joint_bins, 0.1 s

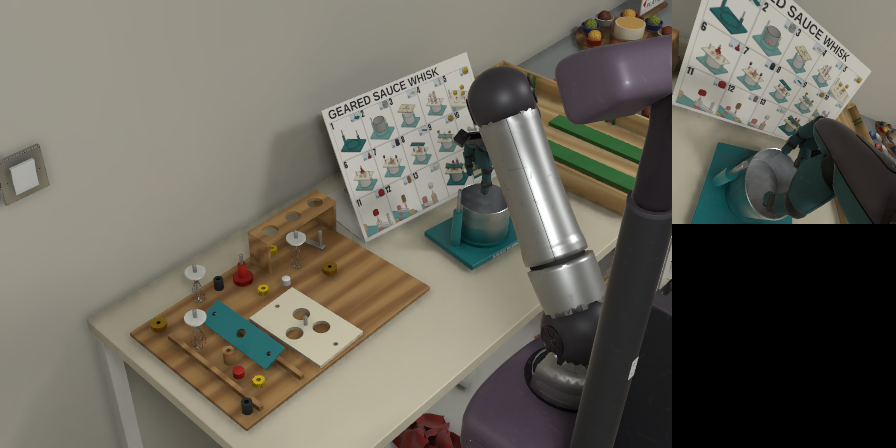R joints 16 42 -37 92 -107 -32 110, 526 -363 168, 0 -1 -100, 90 -44 0, 35, tips 15 10 124, 15 78 125, 6 43 74, -10 40 66, -21 39 60. Torso joints 719. Base. Camera -365 906 1248, 57 -55 -62, -70 -71 -1

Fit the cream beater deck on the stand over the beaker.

124 123 136 136 131 136 122 55 128 131 128 128 124 128 128 128 128 128 128 128 128 128 128 128 128 128 128
